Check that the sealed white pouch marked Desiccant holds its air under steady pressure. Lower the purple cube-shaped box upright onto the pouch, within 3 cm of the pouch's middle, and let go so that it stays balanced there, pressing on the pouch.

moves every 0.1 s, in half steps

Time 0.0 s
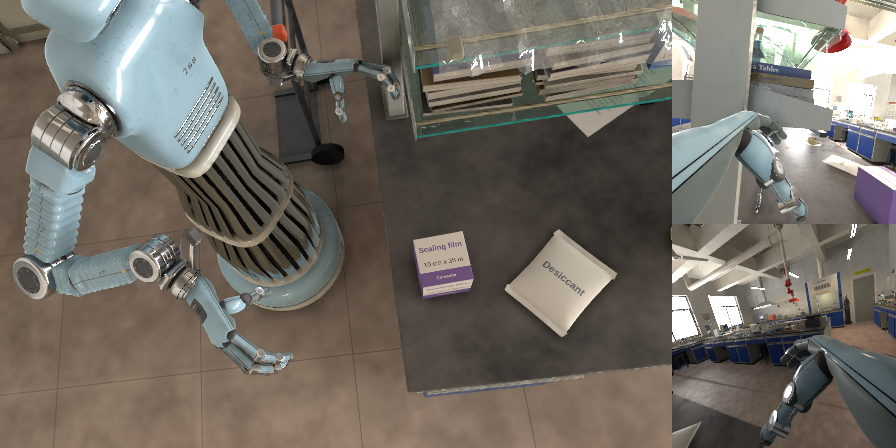C569 R436753288578560518533486407108t516523626i525655627m507655627r489656622l472656603e317757319 L478785417535563430407531481108t516477626i525345627m507345627r489344622l472344603e391757507

hold
Rt500499500i500501500
Rt500496499i500505497m500503498r500502499
Rt500491497i500510494m500508496r500506497l500503498
Rt500489495i500512492m500512493r500511494l500507493
Rt500491494i500510494m500512493r500512492l501507493
Ri500505496m500507495r500509494l500506493
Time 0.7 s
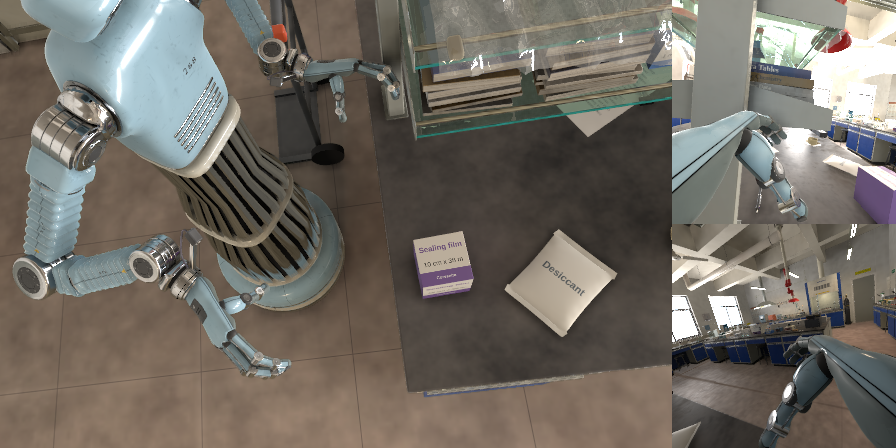C569 R436753288578560518533486407108t516514623i525667620m507665622r489665618l472660599e317757319 L478785417535563430407531481108t516477626i525345627m507345627r489344622l472344603e391757507

Rt500497497l499506493
hold
Rl499504495
R512500506500496500500 L487506495
R532500517499490502500 L464514491
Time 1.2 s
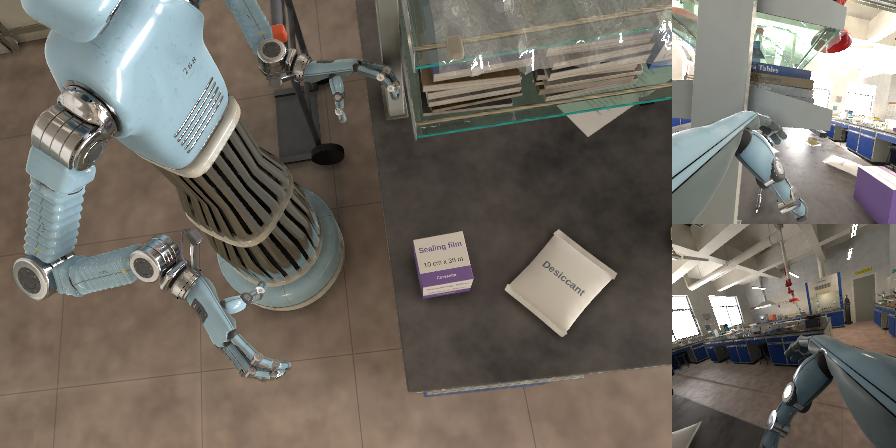C569 R437753288578560518533486407108t516509619i525670618m507670618r488671613l472666592e318757318 L478785417535562430407531481108t516477626i525345627m507345627r489344622l472344603e390757506

R549500523501482503500 L440526485505500507500
R558498528501476503500 L422538480515500515500
R559498529501474503500 L415548485520500522500e462498491
R556498527501474503500 L415558494523500525500e466492496
R554498526501474503500 L424564508525500526500e471490499
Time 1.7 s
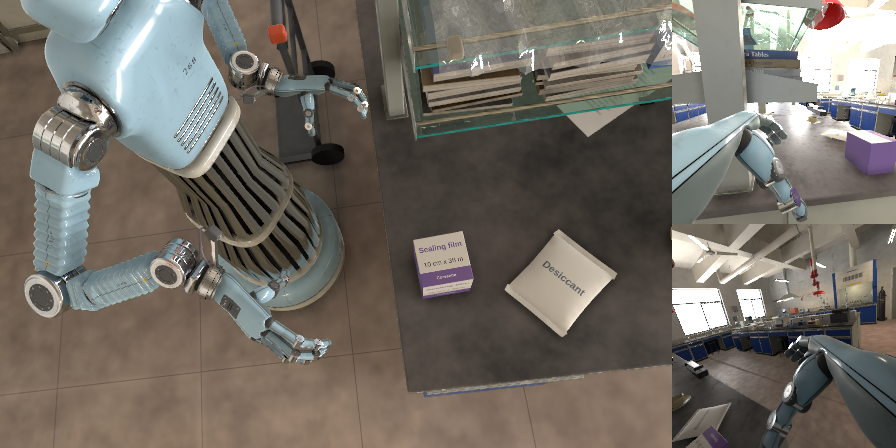C569 R452753296570562535553488416108t516509619i525670618m507670618r488671613l472665594e328753308 L456797414526576440403520483108t516477626i525345627m507345627r489344622l472344603e378757503

R551500527501474503500 L438566520526500527500e481490502
R549500523501476503500 L451566529525500529500e495492506
R547498522501476503500 L461564536525500529500e504494509
R547498522500474504500 L472564542526500527500e513496509
R545498521498474504500 L480562544526500527500e522498509
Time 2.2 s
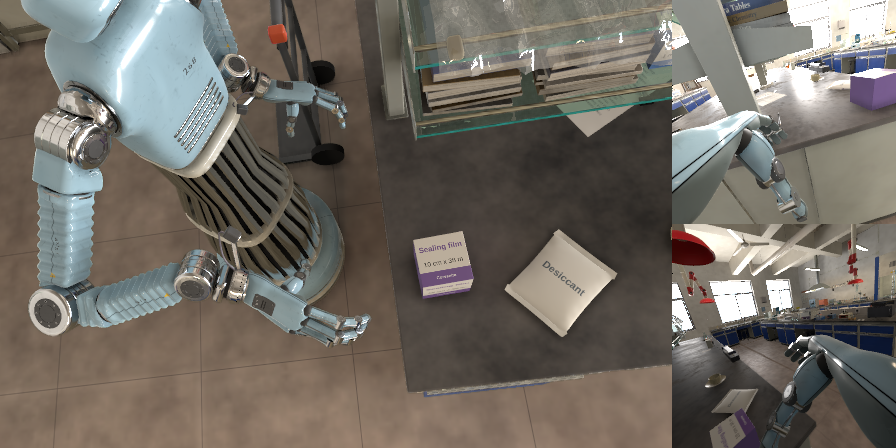C569 R464753303559564549570490429108t516509619i525670618m507670618r488671613l472665594e338745297 L443814422507591459401500485108t516477626i525345627m507345627r489344622l472344603e377755504

R545500521499474502500 L488560545526500527500
R545500521501474503500 L491558547525500526500
R545498521501476503500 L493558548525500526500
R545498521501476503500 L490558549526500527500
R545498521501474503500 L491558547526500527500e539514498
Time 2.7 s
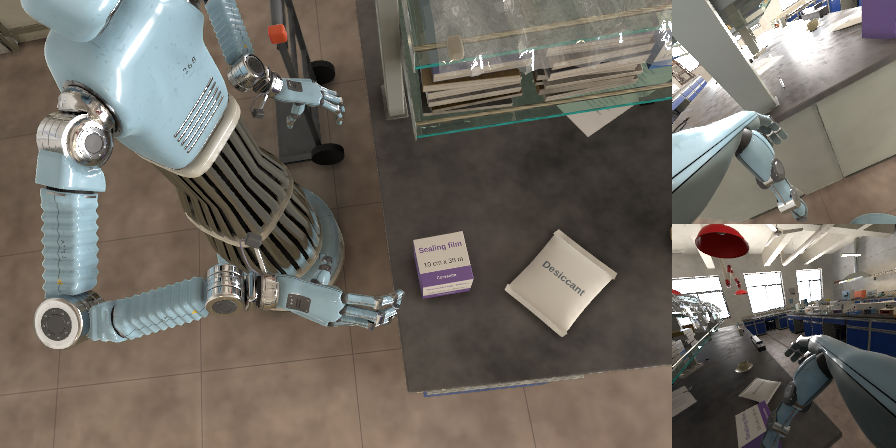C569 R477753310542565563587492451108t516509619i525670618m507670618r488671613l472665594e350734289 L438833437480597484404477482108t516477626i525345627m507345627r489344622l472344603e384756505

R546498519501474503500 L493558548526498527500e541516494
R546498519501476503500 L495560549526498527500
R546498519501476503500e561466491 L493560548526500527500
R546500519499476502500e567488501 L490562549525500526500
R548498520499476502500 L491564552525500526500
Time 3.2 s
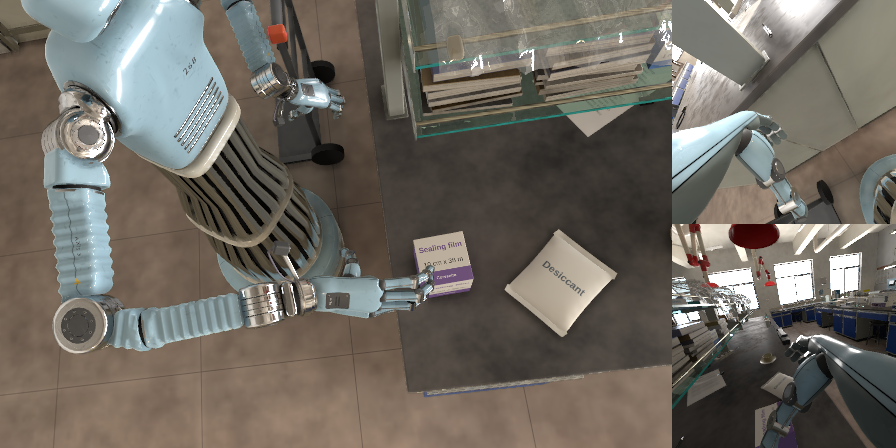C569 R489753316523566572596495473108t516509619i525670618m507670618r488671613l472665594e367724286 L435849452456589507413459473108t516477626i525345627m507345627r489344622l472344603e394761503

R551498524501476503500 L492568554526500527500
R552500525500476504500 L489570555527500525500
R553500528498476504500 L488574557526500525500
R555498529499476502500 L488578562525500526500
R559500530499476502500 L488576562522500523500
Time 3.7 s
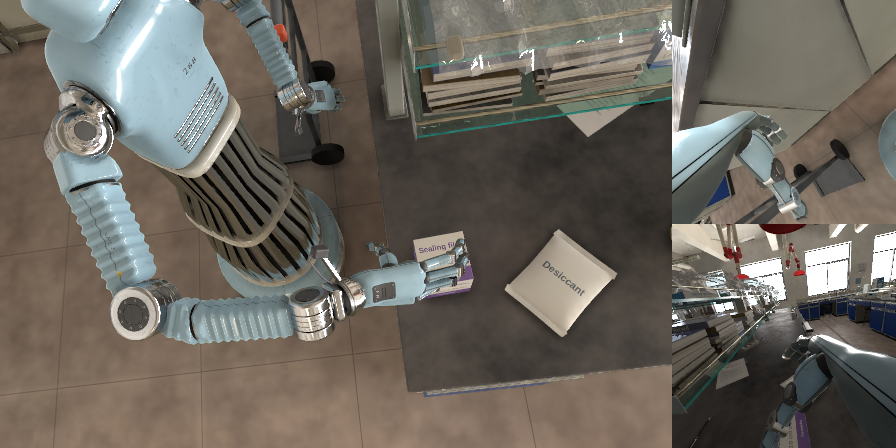C569 R503753324503566575600498497108t516509619i525670618m507670618r488671613l472665594e389730294 L431869469435571527425446461108t516477626i525345627m507345627r489344622l472344603e402768494

R562500532499476502500 L490568558519500519500e531524462
R557500529501480503500 L490558549515500515500e527520465
R548500525499486502500 L491544538511500510500
R529500513498492499500 L494526524506500505500
R512500504500498500500 L498510508
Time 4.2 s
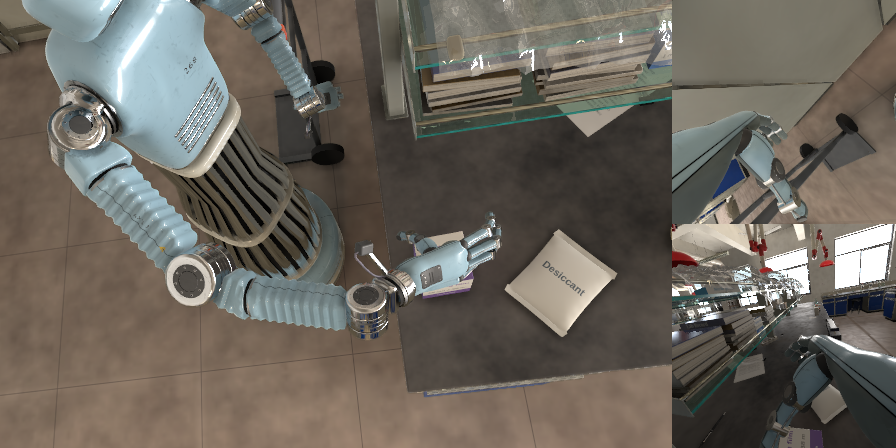C569 R516753331489566575599500515108t516509619i525670618m507670618r488671613l472665594e411726307 L428883481426557534433442454108t516477626i525345627m507345627r489344622l472344603e408773485

R501500498
L498500499501500498500
hold
hold
R500504500 L500502500
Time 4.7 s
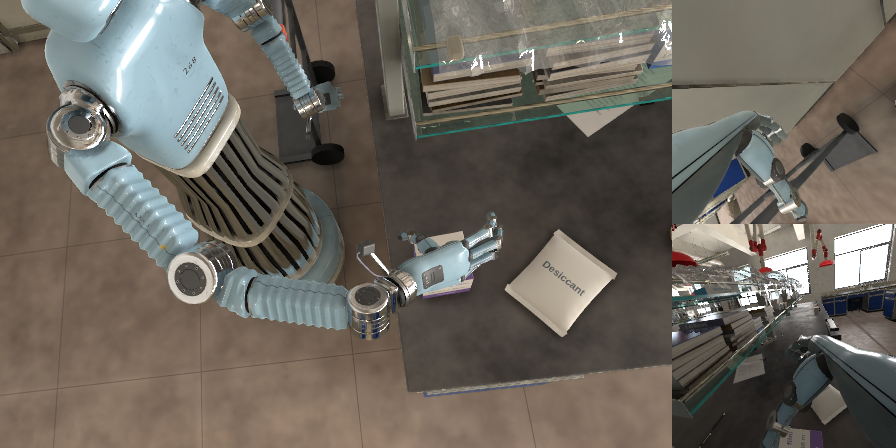C569 R516753331489565575599500514108t516509619i525670618m507670618r488671613l472665594e412726307 L428883481426558535433442453108t516477626i525345627m507345627r489344622l472344603e408774485

R498514499e502524505 L500512500e488516496
R498528499e503546508 L500526500e480534494
R500540500e504558509 L497540501e480546492
R502546501e505560512 L500548500e484550487
R500552500e504560509 L498550499e485550485
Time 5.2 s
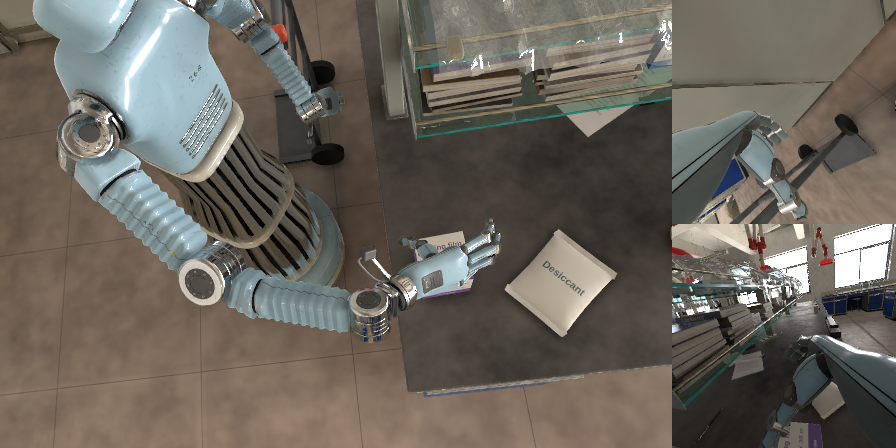C569 R516760331489565575599500514108t516509619i525670618m507670618r488671613l472665594e412738309 L428890481426558535433442453108t516477626i525345627m507345627r489344622l472344603e404783482

R500546500e502554505 L499544502e488546492
R500538500e503550504 L497540501e489542494
R499538502e503550504 L500538500e491542495
R499540502e501550503 L500540500e492542494
R498540499e502548501 L500540500e492542494
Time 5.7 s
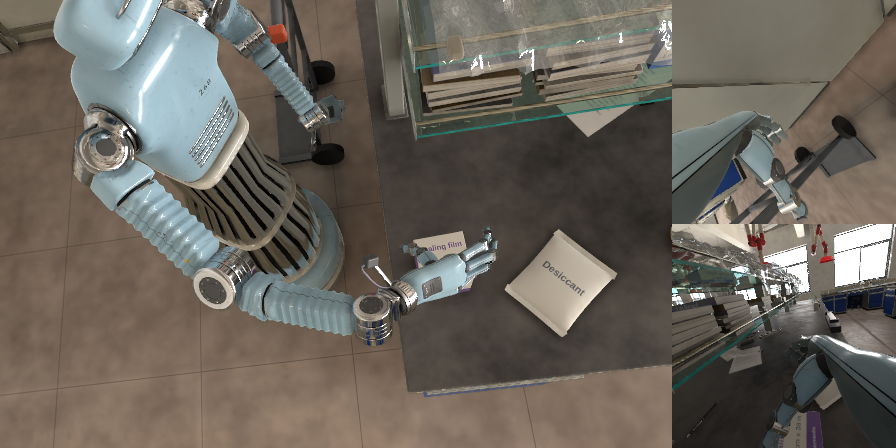C569 R516774331489565575599500514108t516509619i525670618m507670618r488671613l472665594e413752310 L428903481426558535433442453108t516477626i525345627m507345627r489344622l472344603e402795480

R499538497e502548501 L498538499e492542494
R500536500e504548502 L500536500e491540495
R499538502e504548502 L500538500e492540494
R499536502e502548501 L500538500e492540494
R500536500e504548502 L500536500e489542494
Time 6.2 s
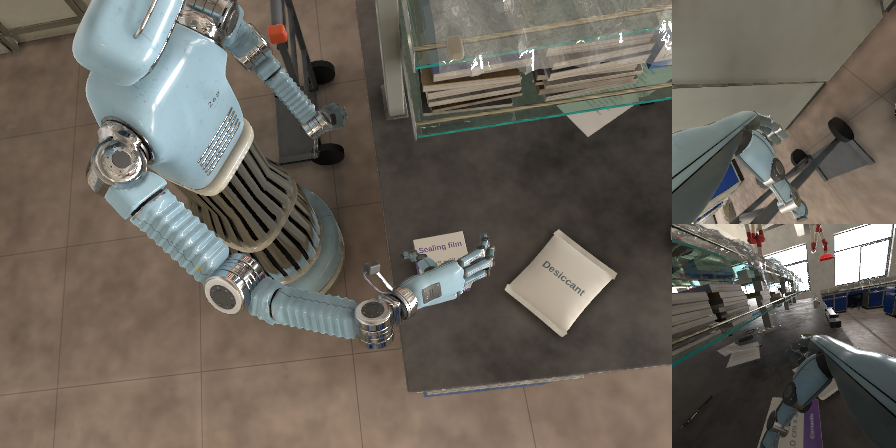C569 R516784331489565575599500514108t516509619i525670618m507670618r488671613l472665594e413766310 L428914481426558535433442453108t516477626i525345627m507345627r489344622l472344603e400806478

R500532500e504550502 L500532500e485540494
R500522500e503548499 L500526500e480538499
R498510499e504530502 L501514498e484524496
Le489508494
hold
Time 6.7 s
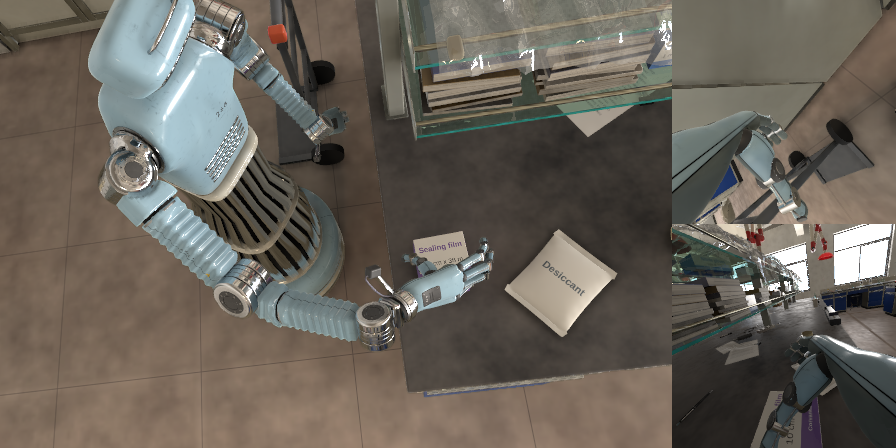C569 R516789330489565575599500514108t516509619i525670618m507670618r488671613l472665594e414775311 L428919481426558535433442453108t516477626i525345627m507345627r489344622l472344603e395813477

R499502502
hold
L500500500
hold
L499504502
L500506500
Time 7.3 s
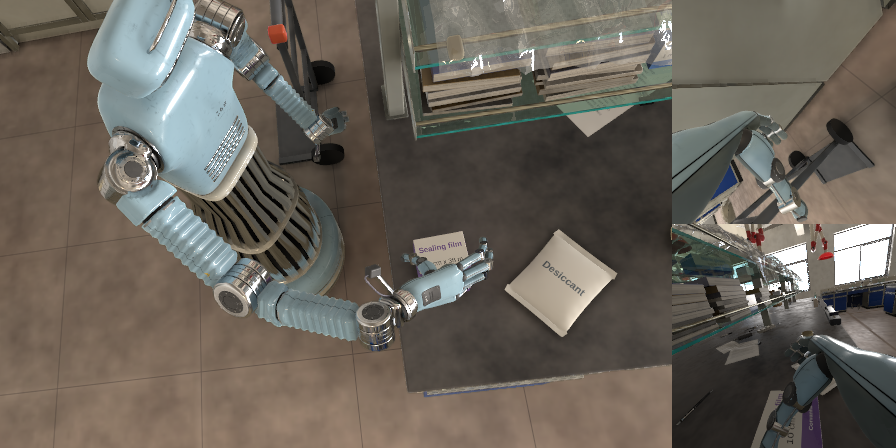C569 R516789331489565575599500514108t516509619i525670618m507670618r488671613l472665594e414775311 L428920481426558535433442453108t516477626i525345627m507345627r489344622l472344603e396813477

R500498500e502508496 L498508499e494512495
Re501514494 L498512499e491516495
Re501514494 L500514500e495518497
Re501512494 L502516501e497518496
Re501516494 L499520502e497520496
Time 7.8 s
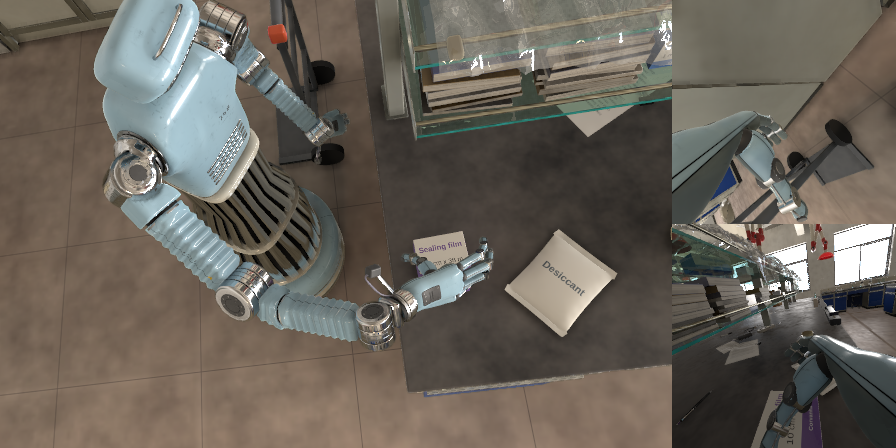C569 R516789331489565575599500514108t516509619i525670618m507670618r488671613l472665594e414778310 L428924481426558535433442453108t516477626i525345627m507345627r489344622l472344603e394817476

Re503518495 L497522501e497522496
Re504518493 L498524499e497524496
Re503520490 L500526500e497528496
Re503522490 L500528500e497530496
Re505524491 L500530500e497530496
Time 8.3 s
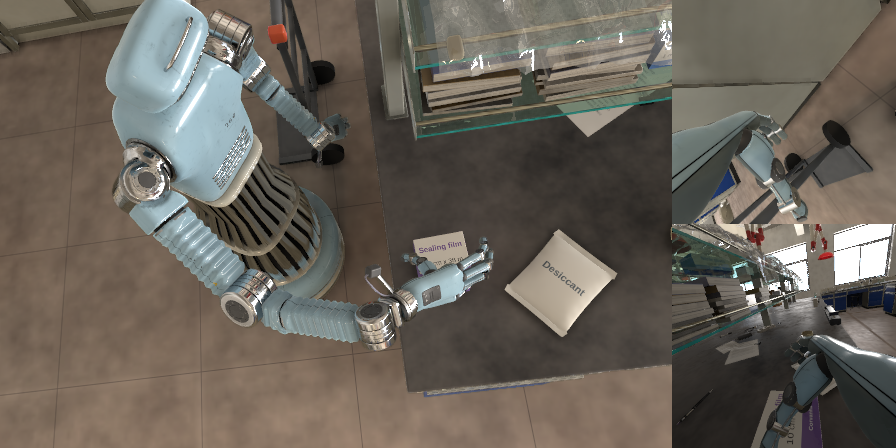C569 R516789331489566575599500514108t516509619i525670618m507670618r488671613l472665594e415783307 L428931481426558535433442453108t516477626i525345627m507345627r489344622l472344603e394824475

Re506524489 L500532500e499532497
Re506524488 L500534500e499534497
R499496502e508526488 L500536500e498536495
Re508526488 L500538500e498538495
Re509526487 L500540500e500538496
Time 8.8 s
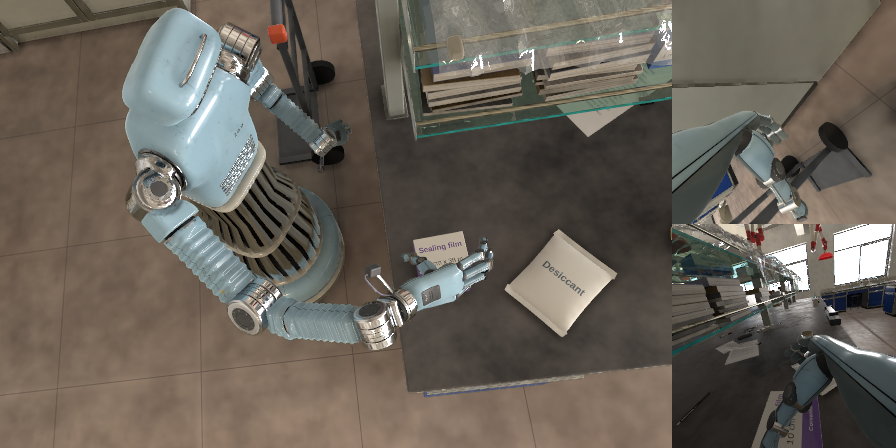C569 R516789331489566575599500514108t516509619i525670618m507670618r488671613l472665594e417790304 L428941481426558535433442453108t516477626i525345627m507345627r489344622l472344603e393834474

Re511526488 L500542500e500540496
Re511526488 L500542500e501540494
Re511526488 L498542499e501540494
Re513526489 L497544501e504540493
Re513524489 L499546502e505540491
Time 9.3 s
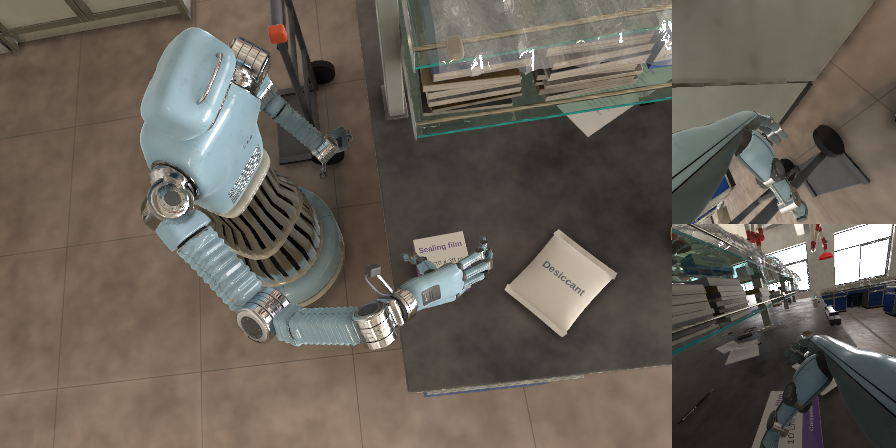C569 R516789331489566575599500514108t516509619i525670618m507670618r488671613l472665594e420797301 L427953481426557535433442453108t516477626i525345627m507345627r489344622l472344603e394845472

Re513522489 L500544500500500500500e504540493
Re513524489 L500540500e503540495
Re514524489 L499538502e500538496
Re514522489 L498538499e500536496
Re514522489 L498538499e503536495
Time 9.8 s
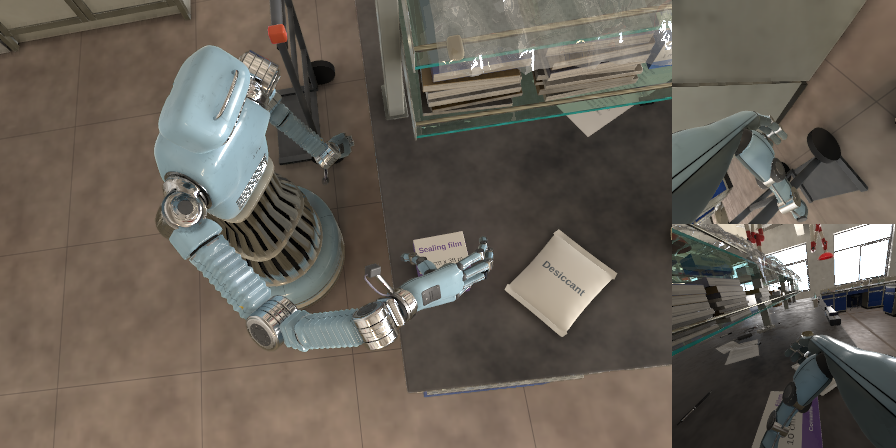C569 R516789331489566575599500514108t516509619i525670618m507670618r488671613l472665594e423804298 L427965481426557535433442453108t516477626i525345627m507345627r489344622l472344603e394855471

Re514522489 L500536500e502536496
Re514520489 L500538500e500536496
Re514520489 L500538500e500536496
Re516520490 L500538500e502536496
Re516520490 L500538500e503536495
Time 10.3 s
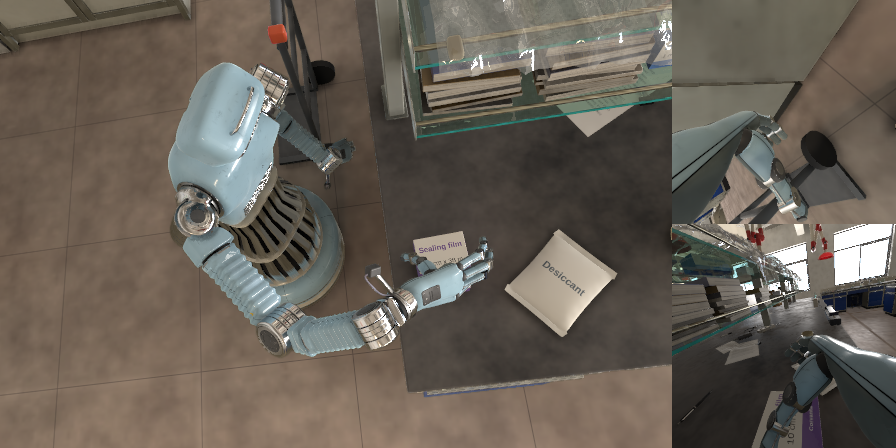C569 R516789331489565575599500514108t516509619i525670618m507670618r488671613l472665594e428809295 L427974481426557535433442453108t516477626i525345627m507345627r489344622l472344603e395865469

Re516520490 L500536500e501536494
Re516520490 L500538500e503536495
Re518520491 L500538500e503536495
R500500500e518518491 L500538500e501536494
Re518518491 L500538500e501536494
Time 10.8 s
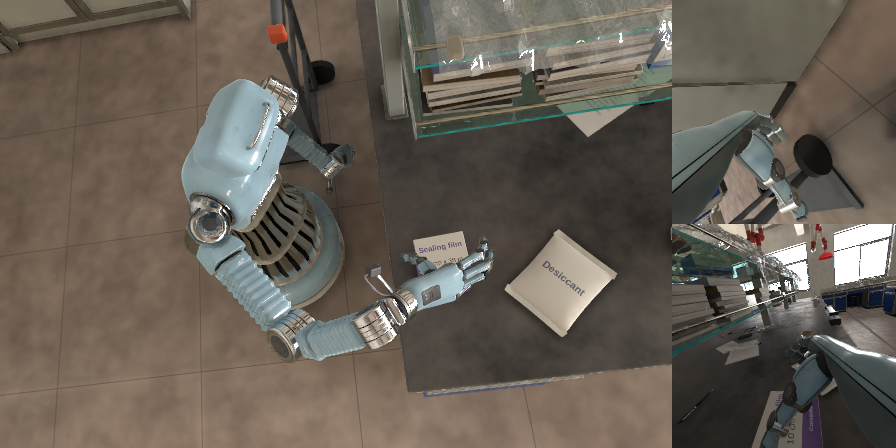C569 R516789331489566575599500514108t516509619i525670618m507670618r488671613l472665594e432815292 L427986481426557535433442453108t516477626i525345627m507345627r489344622l472344603e395875468

Re518518491 L500538500e501536494
Re520518492 L500534500e500534496
Re520516492 L500532500e499534497
R500500500e520516492 L499532502e497532496
Re517514493 L500530500e498530495
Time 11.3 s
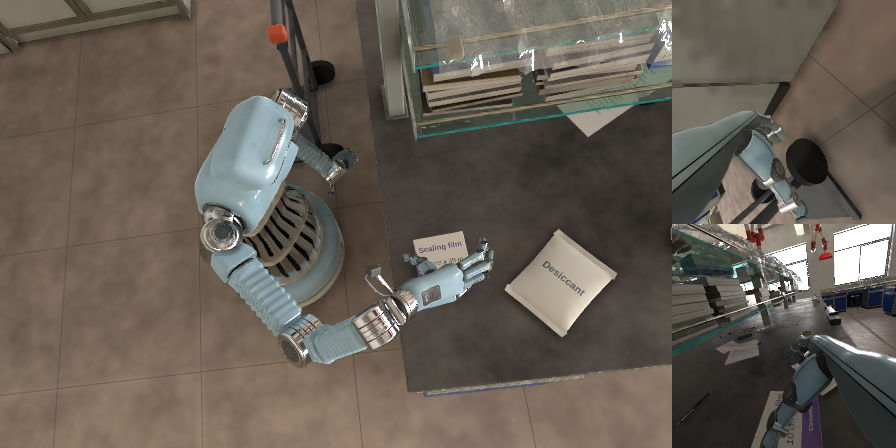C569 R516789331489565575599500514108t516509619i525670618m507670618r488671613l472665594e437819290 L428995481426557535433442453108t516477626i525345627m507345627r489344622l472344603e395884467

Re513512496 L500526500e500526496
R498500499e513510498 L500524500e501522494
Re511510497 L500522500e501520494
R500502500e508508497 L500520500e501518494
Re508508497 L501518498e501516494
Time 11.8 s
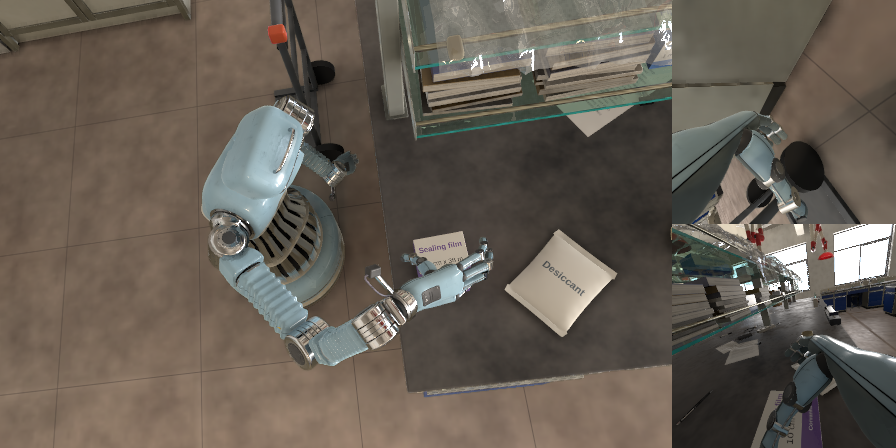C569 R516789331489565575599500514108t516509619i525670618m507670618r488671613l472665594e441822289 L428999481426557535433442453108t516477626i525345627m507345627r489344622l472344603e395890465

L500514500e501514494
L500512500e500512496
R500502500 L500510500e498510495
L501506498e498506495
Le498502495
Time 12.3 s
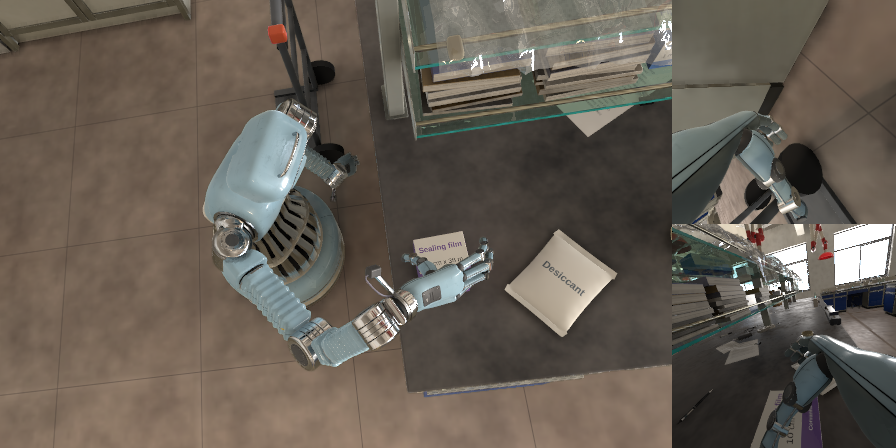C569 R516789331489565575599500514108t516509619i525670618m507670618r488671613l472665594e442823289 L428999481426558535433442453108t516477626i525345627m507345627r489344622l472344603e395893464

L500502500
hold
hold
hold
R500526500498500499500
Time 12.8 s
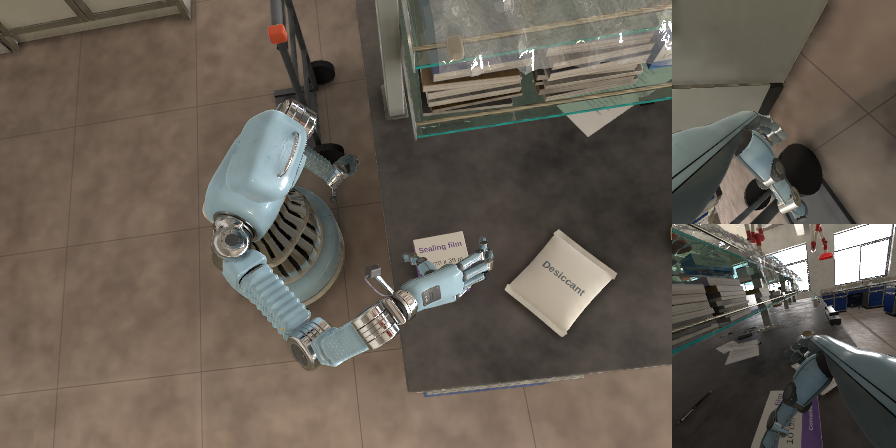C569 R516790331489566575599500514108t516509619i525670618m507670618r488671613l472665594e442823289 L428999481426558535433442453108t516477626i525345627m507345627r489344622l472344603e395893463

R498552499496500500500
R499564497496500500500
R498560499
R499554502498500499500
R500546500
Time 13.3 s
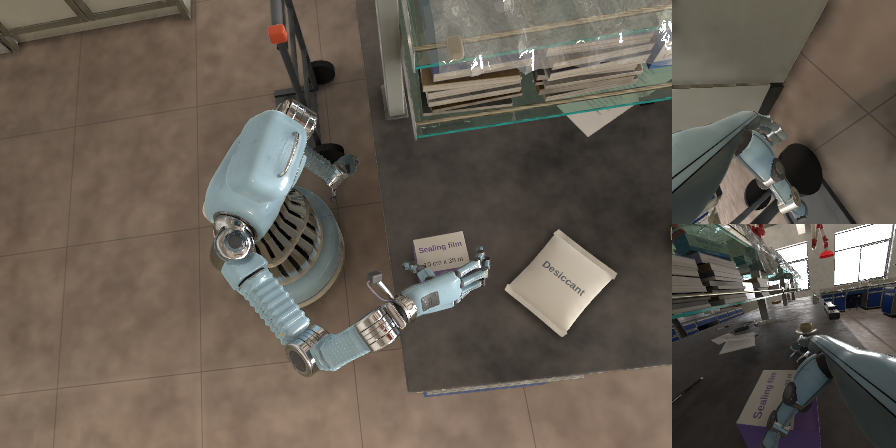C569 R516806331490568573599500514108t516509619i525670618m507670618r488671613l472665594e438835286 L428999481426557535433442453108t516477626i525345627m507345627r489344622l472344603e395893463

R498534499
R498526499
hold
R500504500
hold
hold
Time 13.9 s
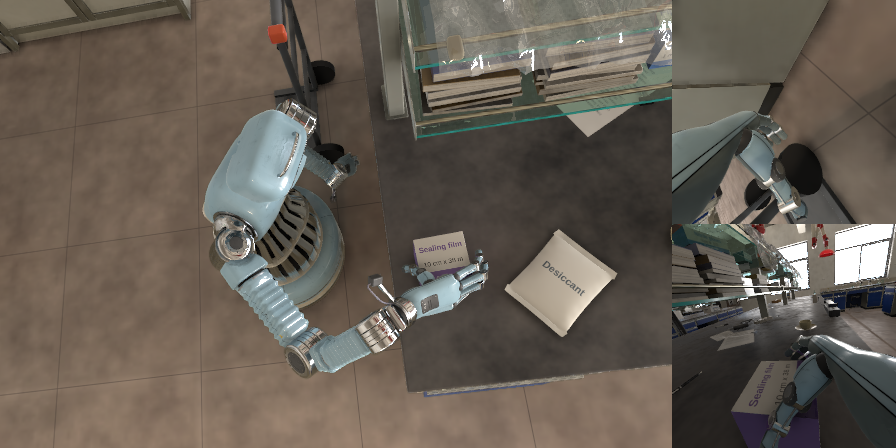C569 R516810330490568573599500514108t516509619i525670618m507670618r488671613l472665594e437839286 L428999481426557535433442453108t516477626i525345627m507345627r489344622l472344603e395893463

R500500500t500504502i500495504m500495504r500494504l500495505
hold
R500500500500498500500t500504502i500496503m500495503r500494503l499500500
Rt500499499i500495503m500494503r500495503l499503497
Rt500499499i500495503m500495503r500495503
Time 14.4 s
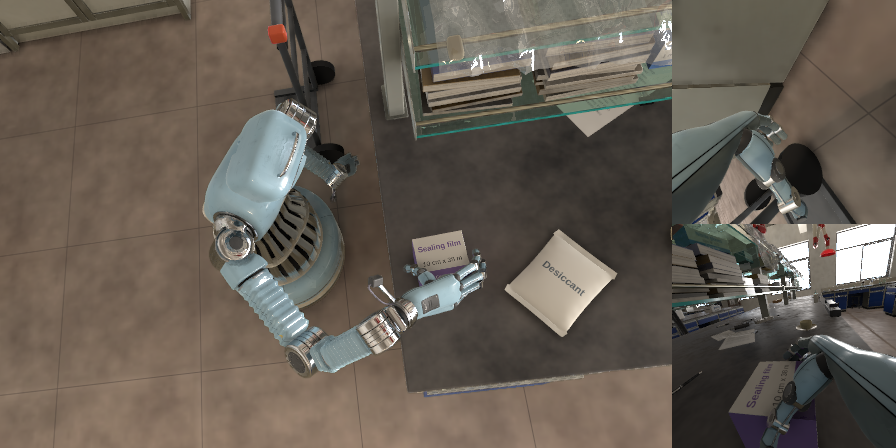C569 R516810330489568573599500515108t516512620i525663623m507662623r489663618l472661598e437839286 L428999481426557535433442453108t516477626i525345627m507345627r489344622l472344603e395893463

Ri500495503m500495503r500495503
Ri500496503m500495503r500495503
Ri500495503m500495503r500495502
Ri500495503m500495502r500495502
Ri500495502m500495501r500495501
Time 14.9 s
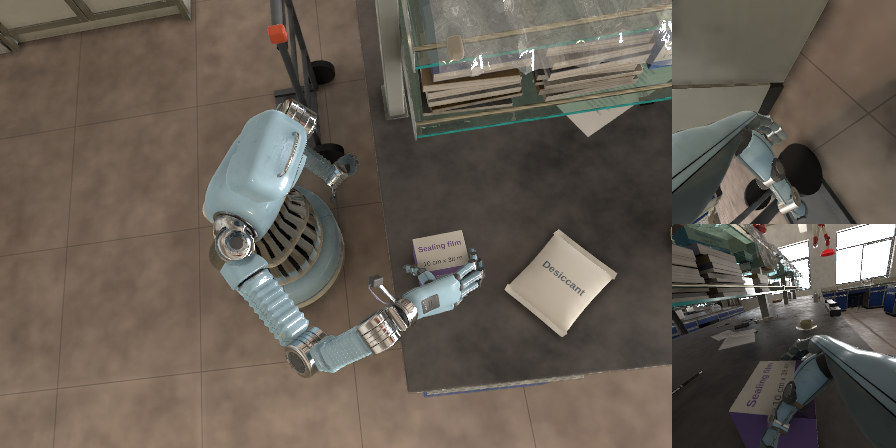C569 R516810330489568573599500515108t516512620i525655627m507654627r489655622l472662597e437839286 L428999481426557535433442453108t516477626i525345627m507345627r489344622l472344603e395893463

Ri500495500m500495500r500494500
Ri500496500m500501500r500499500
Rt500502501i500499500m500499500r500499500l500500501
Rt500508504i500495503m500496501r500498501
Rt500514506i499488504m500492501r500496501l500499501
Rt499515505i499486504m500492501r500495502l500496504
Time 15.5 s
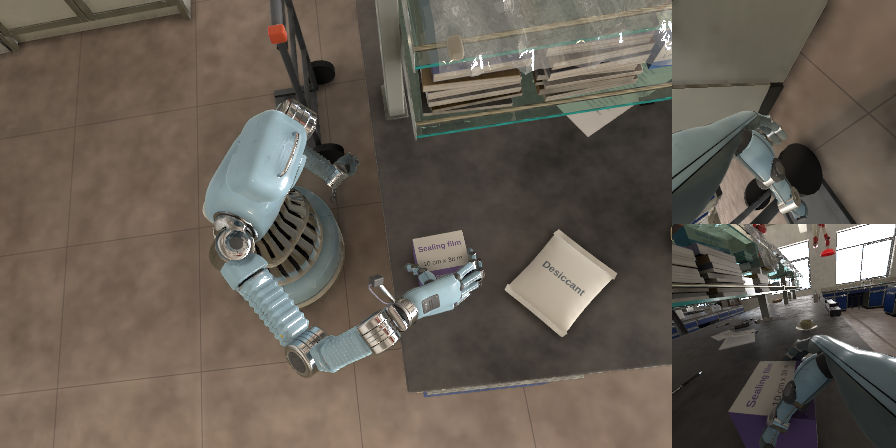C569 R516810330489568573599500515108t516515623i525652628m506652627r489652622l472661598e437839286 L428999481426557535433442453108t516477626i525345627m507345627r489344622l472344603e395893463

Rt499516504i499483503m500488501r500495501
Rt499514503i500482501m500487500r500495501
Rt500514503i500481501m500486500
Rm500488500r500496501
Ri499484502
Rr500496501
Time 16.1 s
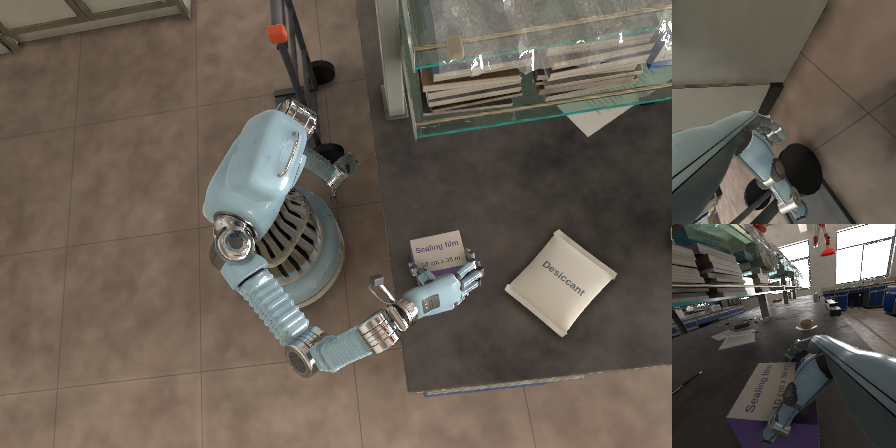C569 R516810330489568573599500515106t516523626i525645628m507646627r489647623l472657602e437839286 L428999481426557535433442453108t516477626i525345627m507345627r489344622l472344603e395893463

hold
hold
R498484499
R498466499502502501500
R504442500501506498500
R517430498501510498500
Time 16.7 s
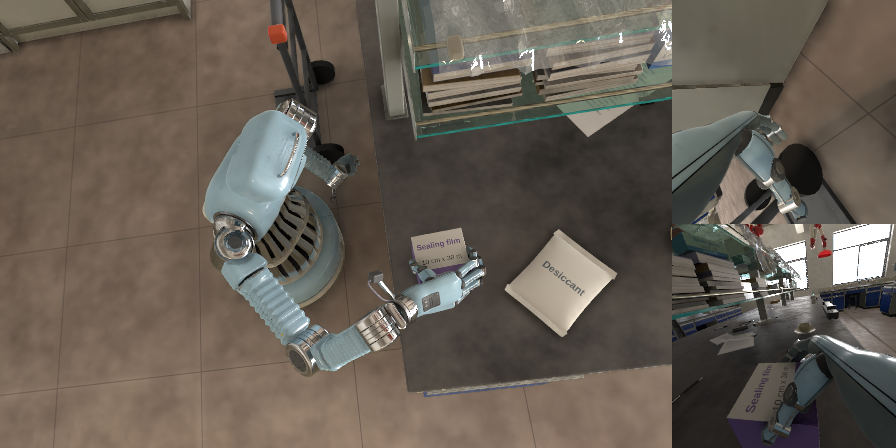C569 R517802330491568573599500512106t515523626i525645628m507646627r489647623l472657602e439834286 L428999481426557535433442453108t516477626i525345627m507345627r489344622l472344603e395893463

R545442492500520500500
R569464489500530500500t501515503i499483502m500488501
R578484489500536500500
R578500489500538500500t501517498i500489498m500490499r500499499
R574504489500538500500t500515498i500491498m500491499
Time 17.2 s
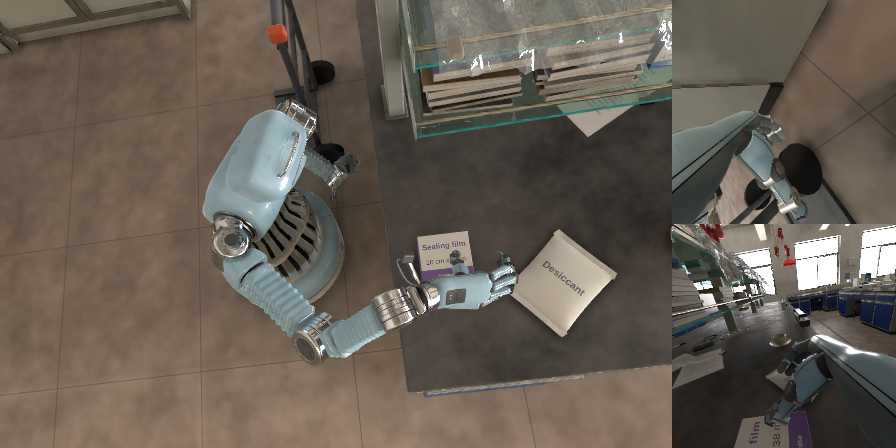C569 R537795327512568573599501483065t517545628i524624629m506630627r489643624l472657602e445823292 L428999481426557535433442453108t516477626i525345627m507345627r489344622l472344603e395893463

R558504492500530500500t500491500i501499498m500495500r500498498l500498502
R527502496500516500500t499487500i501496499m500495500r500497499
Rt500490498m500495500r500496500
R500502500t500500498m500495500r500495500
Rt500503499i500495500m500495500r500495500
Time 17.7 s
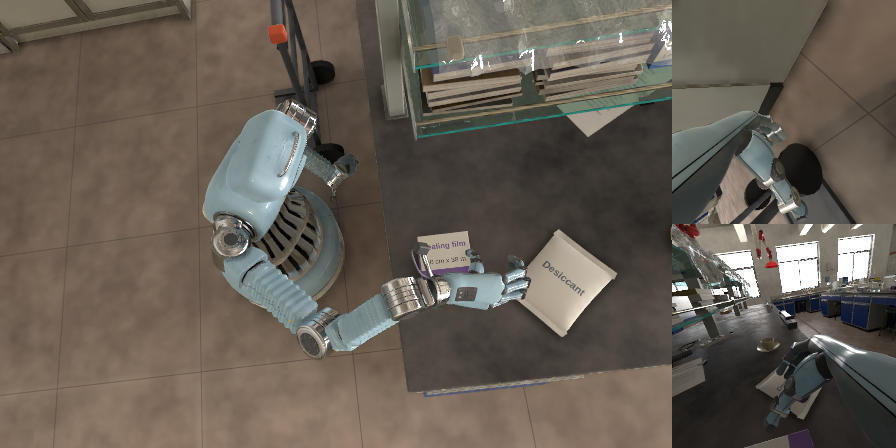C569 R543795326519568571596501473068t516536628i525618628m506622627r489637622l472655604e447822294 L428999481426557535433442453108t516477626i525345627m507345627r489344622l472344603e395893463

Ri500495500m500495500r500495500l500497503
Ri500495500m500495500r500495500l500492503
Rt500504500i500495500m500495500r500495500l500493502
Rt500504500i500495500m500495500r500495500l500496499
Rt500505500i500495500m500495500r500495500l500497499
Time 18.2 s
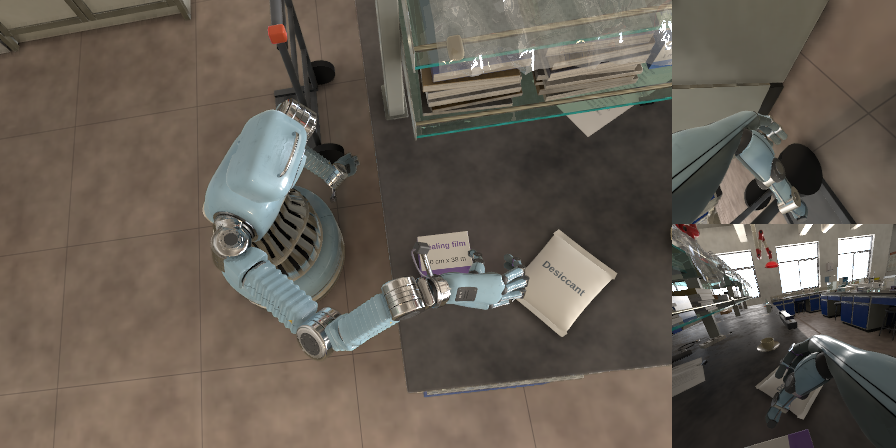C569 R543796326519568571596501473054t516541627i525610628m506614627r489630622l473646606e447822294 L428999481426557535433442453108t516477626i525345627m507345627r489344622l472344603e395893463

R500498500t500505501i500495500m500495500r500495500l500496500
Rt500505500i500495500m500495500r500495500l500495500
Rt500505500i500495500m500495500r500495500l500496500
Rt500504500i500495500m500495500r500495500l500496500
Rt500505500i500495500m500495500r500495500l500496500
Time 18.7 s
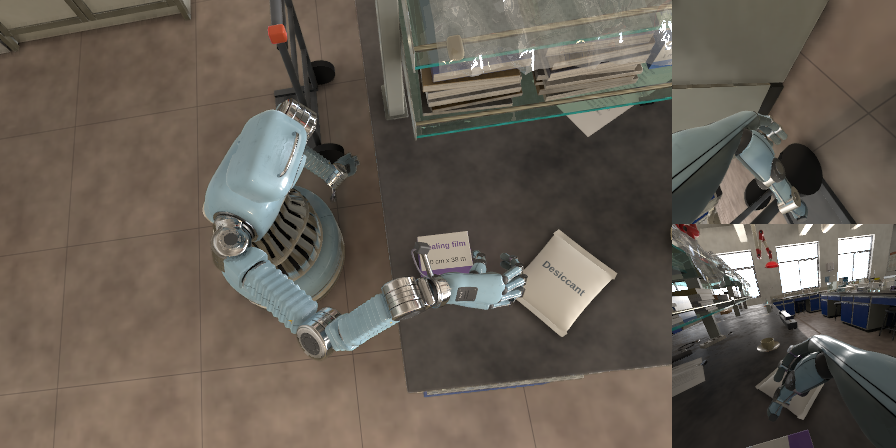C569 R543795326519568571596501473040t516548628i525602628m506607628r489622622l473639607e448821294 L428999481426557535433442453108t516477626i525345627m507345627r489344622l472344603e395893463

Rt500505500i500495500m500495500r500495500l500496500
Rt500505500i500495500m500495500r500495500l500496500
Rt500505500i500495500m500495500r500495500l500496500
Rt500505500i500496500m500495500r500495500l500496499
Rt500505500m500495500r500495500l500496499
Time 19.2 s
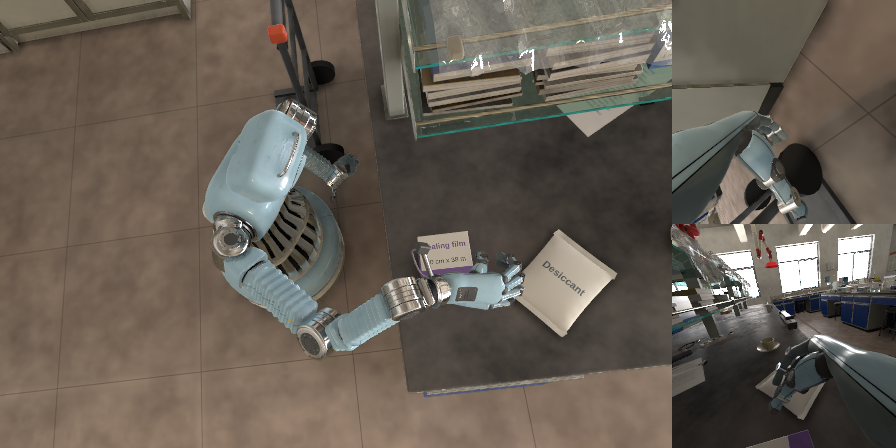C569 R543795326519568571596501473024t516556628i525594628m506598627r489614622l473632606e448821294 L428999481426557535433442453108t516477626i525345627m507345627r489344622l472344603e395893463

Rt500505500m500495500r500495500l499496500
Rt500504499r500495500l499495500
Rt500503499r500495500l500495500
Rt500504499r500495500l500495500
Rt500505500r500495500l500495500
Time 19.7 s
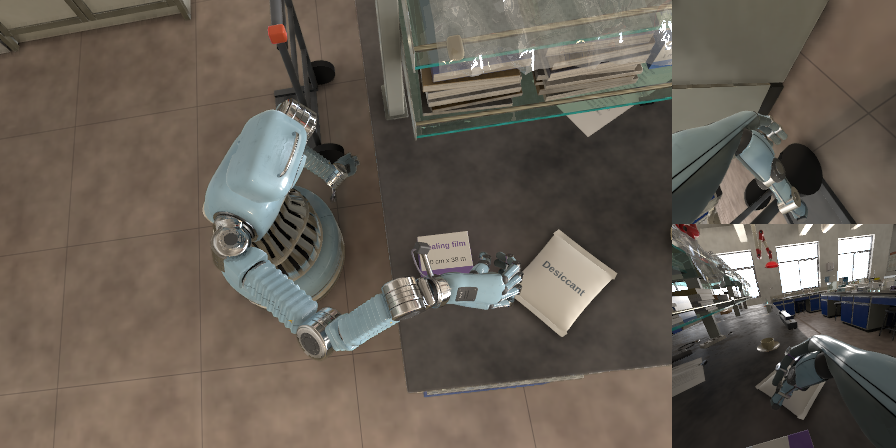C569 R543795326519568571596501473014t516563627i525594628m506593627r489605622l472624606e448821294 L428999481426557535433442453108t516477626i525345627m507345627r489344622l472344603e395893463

Rt500505500r500495500l500495500
Rt500504500r500495500l500495500
Rt500509498r500495500l500495500
Rt500504500i500515500m500510500r500508500l500493500
Rt499488500i501525500m500525500r500517501l500507500
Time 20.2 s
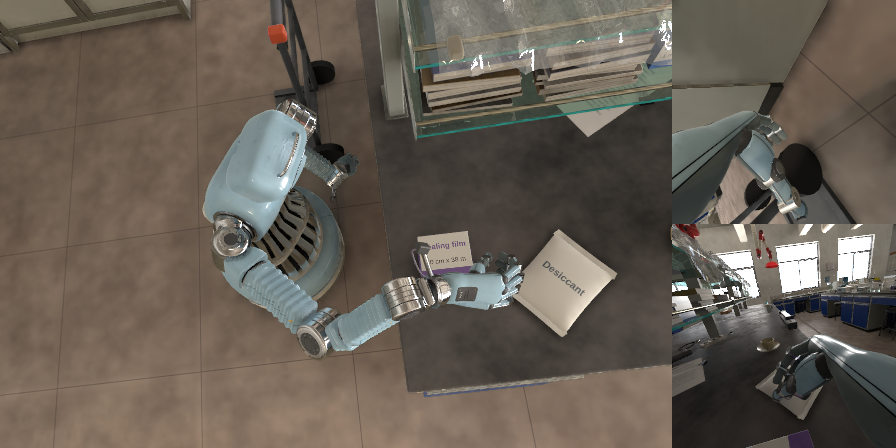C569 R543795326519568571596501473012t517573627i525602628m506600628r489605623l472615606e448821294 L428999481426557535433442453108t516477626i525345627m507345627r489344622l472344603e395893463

Rt500478502i500535500m500531501r500525501l500516500
Rt500465499i499530501m500533500r500529501l500531500
Rt500471501i499534500m500531499r500533499l500531496
Rt500467493i499531493m500537492r500535492l500530486
Rt501476493i500523492r500524493l500518486
